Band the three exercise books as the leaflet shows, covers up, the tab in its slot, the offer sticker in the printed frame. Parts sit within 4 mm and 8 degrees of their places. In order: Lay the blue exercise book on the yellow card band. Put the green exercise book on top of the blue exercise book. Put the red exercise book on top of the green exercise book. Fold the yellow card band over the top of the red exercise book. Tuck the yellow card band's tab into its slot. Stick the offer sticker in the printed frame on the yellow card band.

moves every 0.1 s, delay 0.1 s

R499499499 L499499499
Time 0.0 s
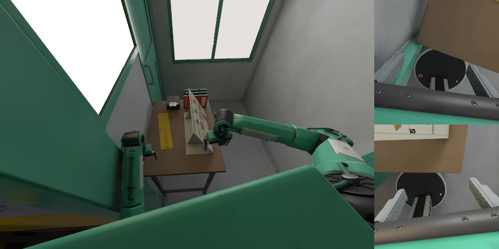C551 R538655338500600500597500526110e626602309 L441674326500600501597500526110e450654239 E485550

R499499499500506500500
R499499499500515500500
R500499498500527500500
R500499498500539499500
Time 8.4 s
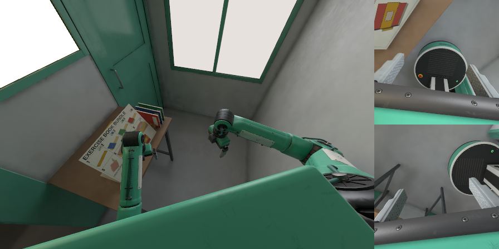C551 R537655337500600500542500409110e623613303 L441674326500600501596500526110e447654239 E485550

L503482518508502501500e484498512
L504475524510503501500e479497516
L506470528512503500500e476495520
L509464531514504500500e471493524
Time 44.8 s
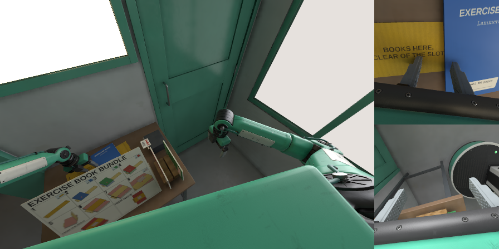C551 R538654337500600500542500409110e624612303 L357693321516598509584482552051e346578246 E485550

L497497493498500505500
L496499493497500505527
L495499493497500505500
L496498493497500504514
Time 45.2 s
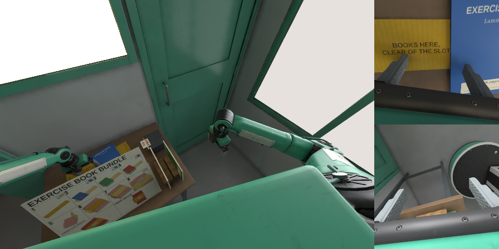C551 R538654337500600500542500409110e623612303 L355692319509599506584489552099e345576246 E485550

L497498493498500504500
L499499495
hold
hold
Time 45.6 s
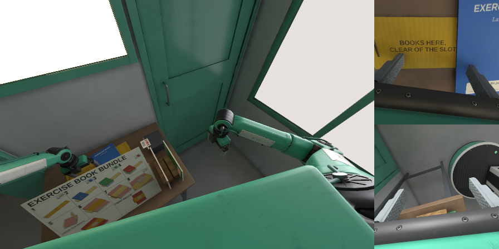C551 R538654337500600500542500409110e623612303 L354692317505600503585494553110e345575246 E485550

L500499499
hold
L502499500499500501490
L509499506
L518498513499499502469
L528498523499499503500e511501527
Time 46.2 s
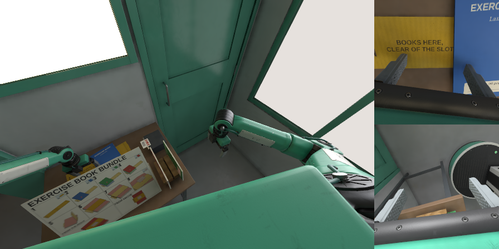C551 R538654337500600500542500409110e624612304 L356692318504600502585495553089e346575248 E485550

L537498530499499503476e516503537
L541498533498499503500e520504541
L541498532498498504476e522505540
L542497533498498504500e525507540
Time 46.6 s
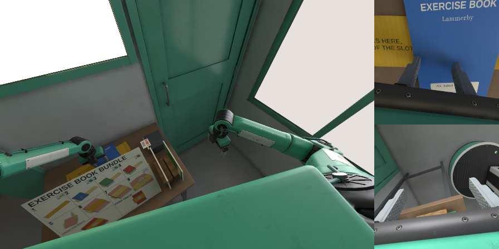C551 R538655337500600500542500409110e623612303 L370692331500600499584500554045e351577261 E485550

L542497533498499503478e528508540
L540498532498499503500e530507539
L537499529499499503496
L528501521499499503500
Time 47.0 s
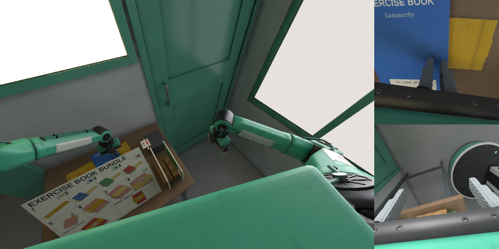C551 R538655337500600500542500409110e623612303 L387692345495600496583506556006e362579277 E485550

L515504511
L505507503
L499508498
L498507497
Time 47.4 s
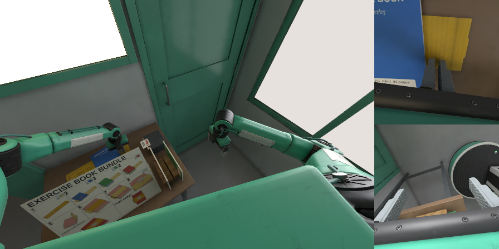C551 R538655337500600500542500409110e623612303 L393694349493600495582508557006e368582284 E485550

L499505498
L501503499
L500502499500500500504
L499502499
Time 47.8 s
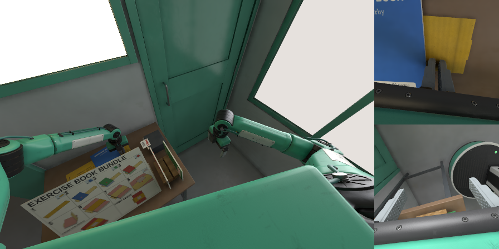C551 R538655337500600500542500409110e623612303 L392695349493600495582508557006e369583284 E485550

L499502498501500499514
L496502496501500498500
L494503495501500498512
L492503494501500498500
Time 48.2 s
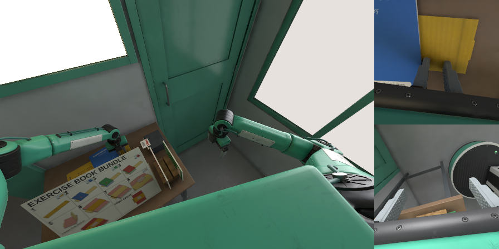C551 R538655337500600500542500409110e623612303 L391695349495600496582506557032e368583283 E485550

L494503494501500499512
L492503493501500500500
L493503494500500500512
L491502493499500500500
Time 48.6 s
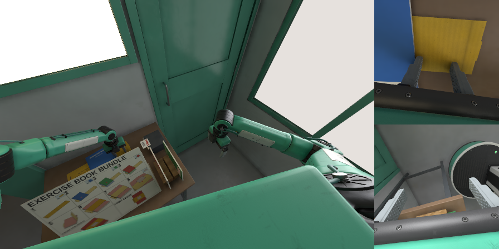C551 R538655337500600500542500409110e623612303 L389695347497600499582503557057e365583280 E485550

L493503494499500500512
L492502492
L493503493500500501512e500499500
L492502492
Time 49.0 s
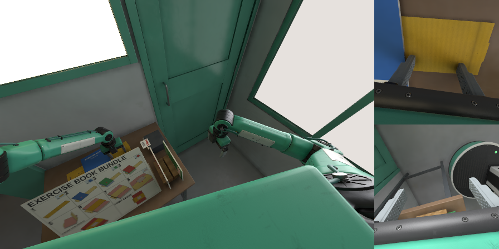C551 R538655337500600500542500409110e623612303 L386695345498600499582502557082e363583278 E485550

L493502494499500501513
L492502493
L493502494499500501511
L491502493
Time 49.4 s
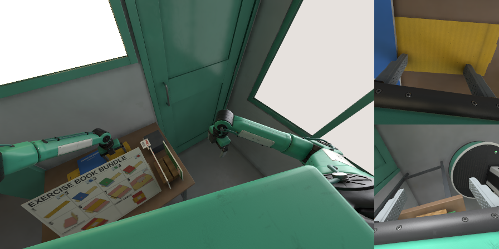C551 R538655337500600500542500409110e623612303 L384696344499600499582501557107e362582276 E485550

L493502494
L494502495499500501500
hold
L498499497
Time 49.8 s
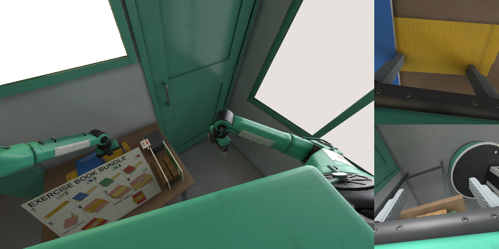C551 R538655337500600500542500409110e623612303 L382696343499600500582501557110e360582274 E485550

L498496497
L499493498
L500490500
L501492500
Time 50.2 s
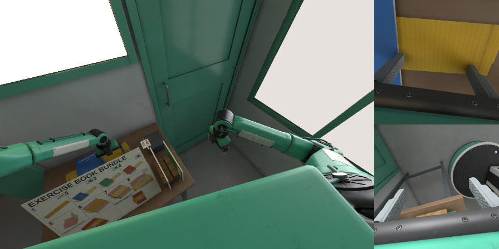C551 R538655337500600500542500409110e623612303 L382694342499600499582502557109e360581274 E485550

hold
hold
hold
hold
L498499498500502500489
